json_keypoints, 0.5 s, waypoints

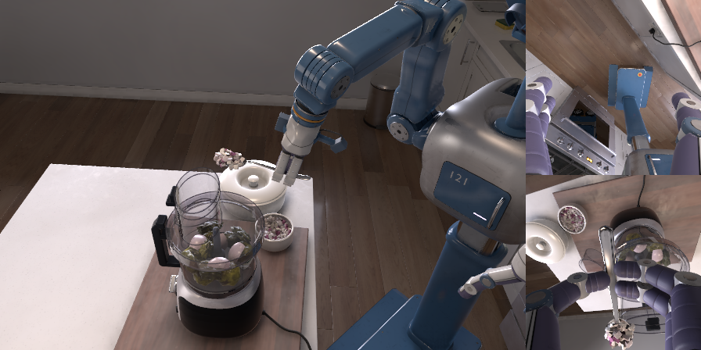R 549 -227 447, 9 -23 -97, 83 56 -6, 3, tips 0 -12 130, 12 9 130, -12 9 131. L 546 225 471, 0 0 -100, 0 -100 0, 126, tips 0 75 145, 12 -74 147, -12 -74 147. Camera 1008 227 988, -51 -57 -65, -75 66 1
{"right": {"points": [538.4, -199.4, 563.6, 539.2, -233.9, 448.0, 558.6, -220.8, 446.6], "thumb": [0.0, -11.8, 130.0], "index": [11.5, 8.6, 130.4], "middle": [-11.5, 8.7, 131.2]}, "left": {"points": [546.4, 224.6, 591.5, 546.1, 151.5, 471.5, 546.1, 297.6, 471.5], "thumb": [0.0, 75.2, 145.4], "index": [11.5, -74.1, 146.5], "middle": [-11.5, -74.1, 146.5]}}

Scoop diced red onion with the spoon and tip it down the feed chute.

{"right": {"points": [562.6, -225.3, 577.4, 573.2, -255.4, 461.3, 585.5, -239.6, 460.0], "thumb": [0.0, -7.2, 126.9], "index": [11.5, 6.2, 129.1], "middle": [-11.5, 7.3, 130.7]}, "left": {"points": [546.7, 224.5, 591.4, 546.5, 151.4, 471.4, 546.5, 297.5, 471.4]}}
